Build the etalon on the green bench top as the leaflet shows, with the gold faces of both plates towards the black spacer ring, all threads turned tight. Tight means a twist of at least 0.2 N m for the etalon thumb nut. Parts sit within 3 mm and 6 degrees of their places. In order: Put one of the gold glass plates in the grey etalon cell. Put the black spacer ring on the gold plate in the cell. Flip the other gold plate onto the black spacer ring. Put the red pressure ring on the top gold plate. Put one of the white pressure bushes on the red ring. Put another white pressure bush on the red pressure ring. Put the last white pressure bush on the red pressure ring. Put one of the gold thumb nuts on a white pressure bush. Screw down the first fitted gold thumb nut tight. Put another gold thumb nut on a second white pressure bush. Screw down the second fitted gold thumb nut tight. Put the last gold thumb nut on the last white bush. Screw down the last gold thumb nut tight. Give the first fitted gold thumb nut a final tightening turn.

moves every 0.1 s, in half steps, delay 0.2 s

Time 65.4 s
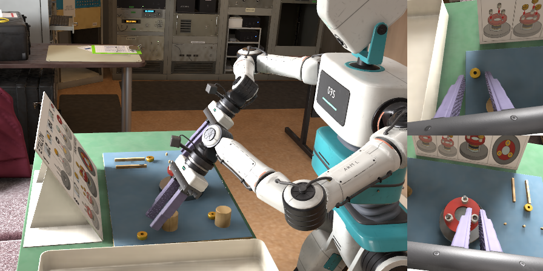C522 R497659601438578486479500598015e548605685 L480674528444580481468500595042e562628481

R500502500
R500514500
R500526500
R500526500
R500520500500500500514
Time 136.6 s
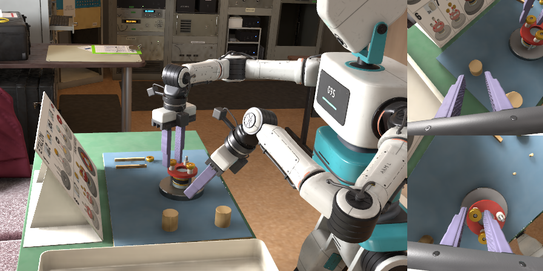C522 R489663592500600500555500583036e532604653 L504653534448582526545500589041e579618456

R500500500500394500500
R500500500500392500500
R500500500500392500500
R500500500500394500500
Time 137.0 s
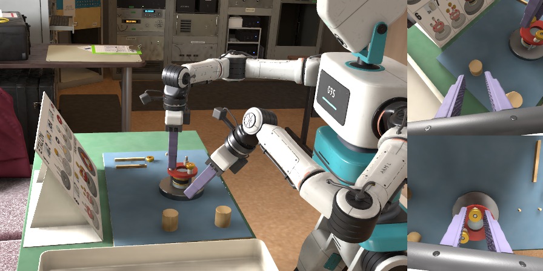C522 R489664592500600500476500597036e532603653 L504653534448582526545500589041e579618456

R500500500498394500500
R500500500498394500500
R500500500500394500500
R500500500500392500500
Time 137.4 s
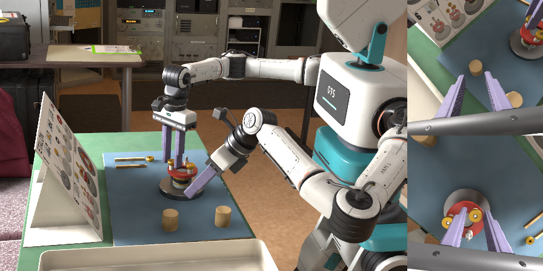C522 R489664592500600500412500548036e532602654 L504653534448582526545500589041e579618456

R500500500500392500500
R500500500500394500500
R500500500500394500500
R500500500500394500500
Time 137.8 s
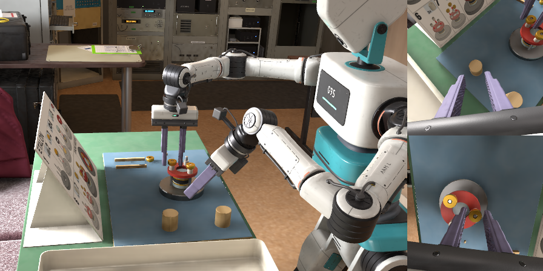C522 R489664592500600500405500468036e532602654 L504653534448582526545500589041e579618456

R500500500500394500500
R500500500500394500500
R500500500502392500500
R500500500502392500500
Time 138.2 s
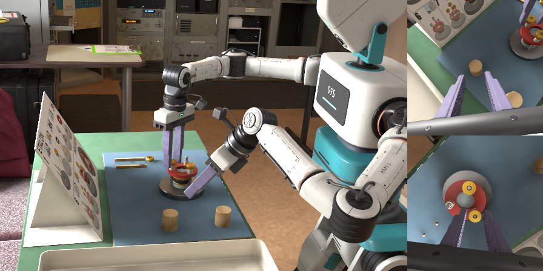C522 R489664592500600500458500409036e532601654 L504653534448582526545500589041e579618456

R500500500500402500500
R500500500500440500500
R500500500500480500500
hold
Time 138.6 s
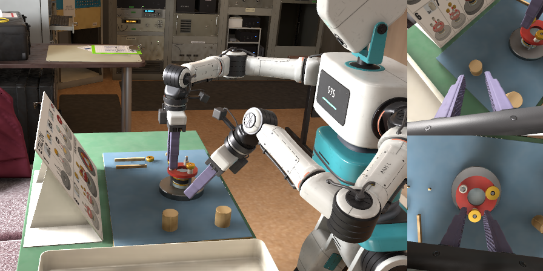C522 R489664592500600500532500405036e532601654 L504653534448582526545500589041e579618456

R500500500500500500478
hold
hold
hold
hold
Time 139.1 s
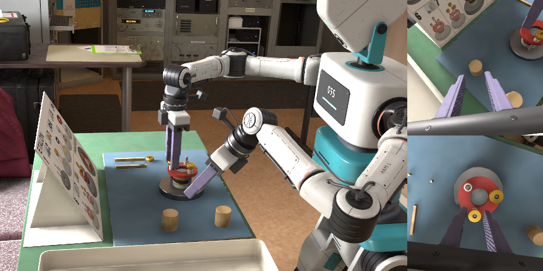C522 R489664592500600500535500407027e532601654 L504653534448582526545500589041e579618456

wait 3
R500500500500544500500
R500500500500590500500
R500502500500604500500
R500502500500604500500
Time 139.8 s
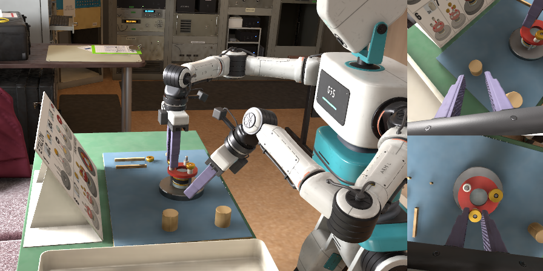C522 R489664592500600500522500402026e532601654 L504653534448582526545500589041e579618456

R500504500500604500500
R500504500500604500500
R500504500500604500500
R500506500500604500500
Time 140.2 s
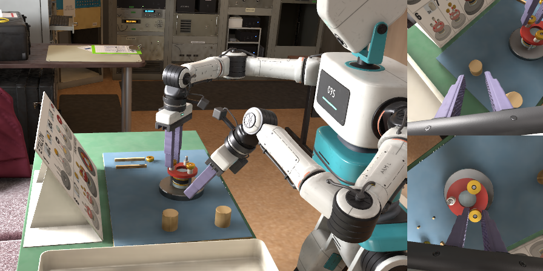C522 R489664592500600500437500422026e532602653 L505653534448582526545500589041e579618456

R500506500500606500500
R500506500500608500500
R500506500500608500500
R500506500500608502500e500498502
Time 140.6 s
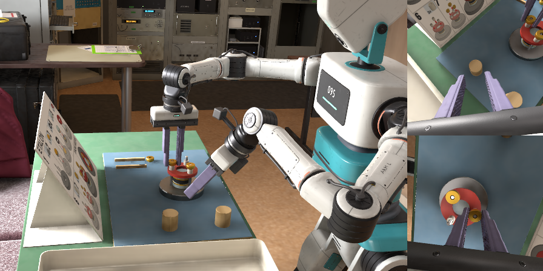C522 R489664592500600500400500492026e532602653 L505653534448582526545500589041e579618456

R500506500500608502500
R500506500500608500500
R500506500500608500500
R500506500500608500500
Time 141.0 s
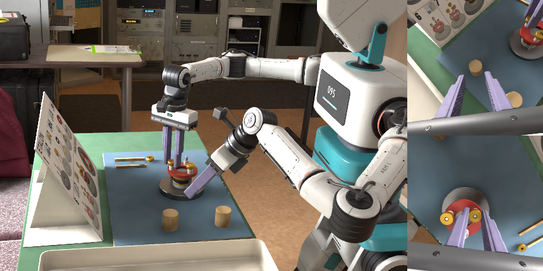C522 R489664592500600500420500561026e532602654 L505653534448582526545500589041e579618456

R500506500500608500500
R500506500500608500500
R500506500500608500500
R500506500500608500500
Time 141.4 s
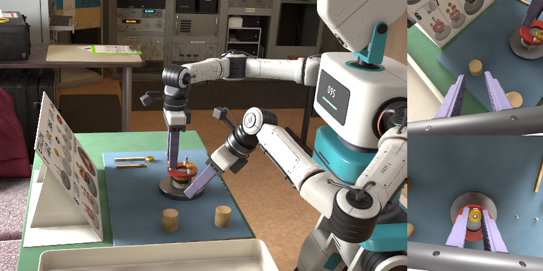C522 R489664592500600500502500600026e532603653 L505653534448582526545500589041e579618456

R500506500500608500500
R500504500500608500500
R500504500500608500500
R500504500500610500500
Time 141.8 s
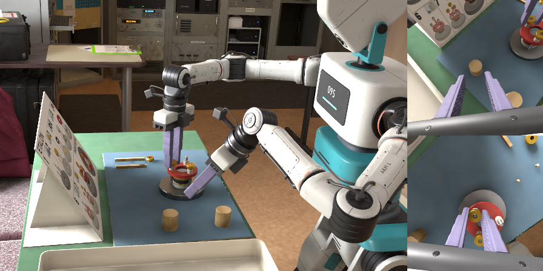C522 R489664592500600500574500567025e532604653 L505653534448582526545500589041e579618456

R500502500500610500500
R500502500500602500500
R500502500500564500500
R500502500500524500500
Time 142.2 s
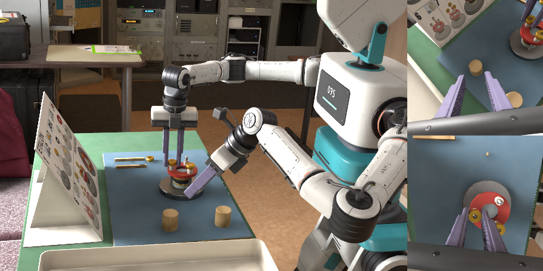C522 R489664592500600500600500491026e532605653 L504653534448582526545500589041e579618456

hold
hold
hold
hold
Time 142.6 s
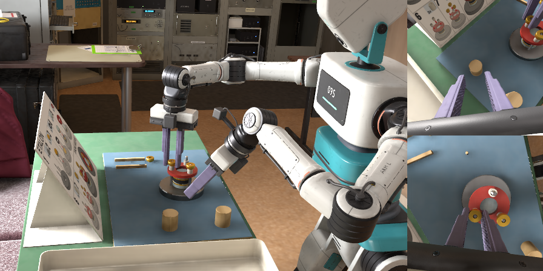C522 R489664592500600500596500472026e532606653 L504653534448582526545500589041e579618456

R500502500500500500510
hold
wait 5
R500478502500482502500
R499456506502462502500
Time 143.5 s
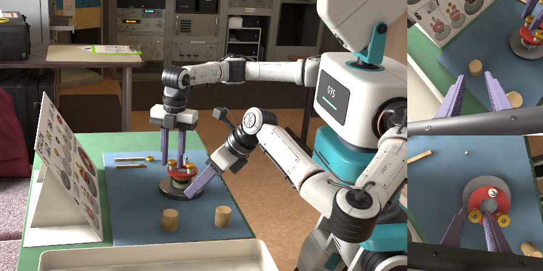C522 R489665592500600500596500472036e532606653 L504653534448582526545500589041e579618456

R495452522503440506500
R488464541504424515503
R481494566507418523500
R476522585512416528505
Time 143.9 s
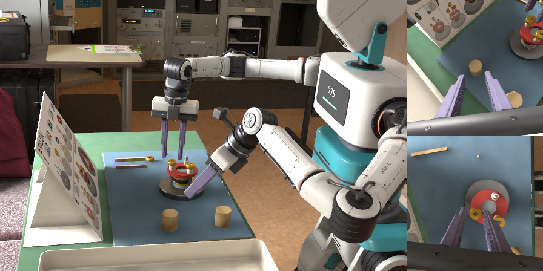C522 R488656596496600501600504507036e533601658 L504653534448582526545500589041e579618456

R475536593518418531500
R475536593522420533500
R477538594528422532500
R475536593532424531503
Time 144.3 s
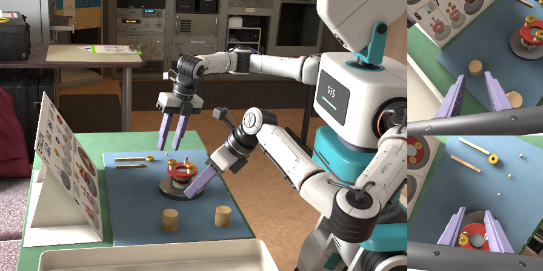C522 R483661614472596502573520566041e543604679 L504653534448582526545500589041e579618456

R475534589536428529500e567500572
R476532582536436529500
R478532557527456520500
R479532531515476510500
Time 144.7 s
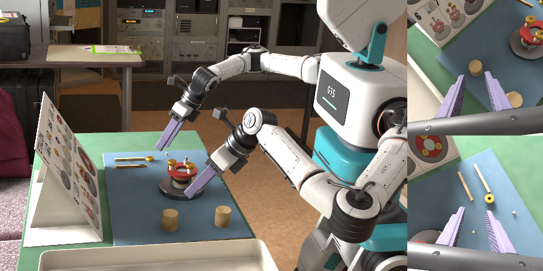C522 R478668632452587503527512596044e554604692 L504653534449582526545500589041e579618456

R486520512
R495506503502500500500
hold
R500498500500500500500
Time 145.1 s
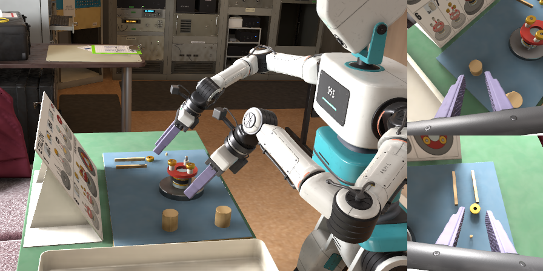C522 R474674641442582502504500600044e560606696 L504653534448582526545500589041e579618456

hold
hold
R490514499
R480528499
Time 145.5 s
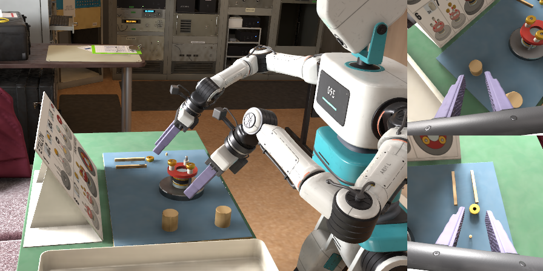C522 R474674641442582502504500600044e560606696 L504653534448582526545500589041e579618456

R478534499
R480530499
R482526499
R486520502
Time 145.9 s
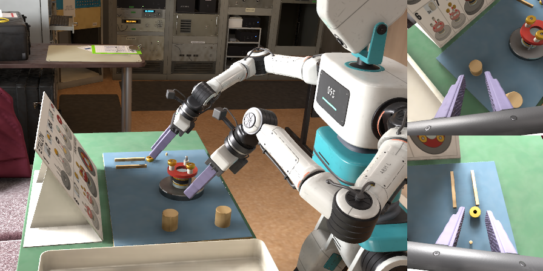C522 R470680641443582502504500600044e557609694 L504653534448582526545500589041e579618456

R492512501
hold
R500500500
hold
